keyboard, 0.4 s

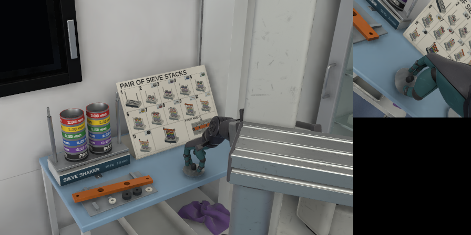R 77 785 1179, 0 100 0, -63 0 78, 40, tips 15 20 122, 24 75 123, 6 75 123, -9 32 78, -19 32 70. Base. Camera 814, 1 45 89, 100 -2 0

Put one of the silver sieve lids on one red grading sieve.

> x26 thumb 0 15 0 index 0 -15 -1 middle 0 -13 0
